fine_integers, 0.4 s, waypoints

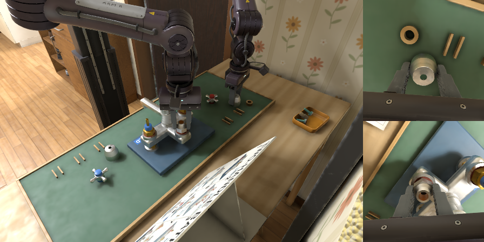R 520 10 112, 0 0 -100, -64 -77 0, 29. L 471 312 37, 0 0 -100, 28 -96 0, 43. Base. Camera 934 -298 580, -60 45 -66, 62 78 -4
52002,972,11199,29541,-10642,-36,2921,47051,31201,3689,31086,4449,21,4295,0,0,0

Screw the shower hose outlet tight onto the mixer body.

52011,941,11198,22105,-22300,-39,5,47044,31216,3686,31098,4455,28,3341,-1,5,-3
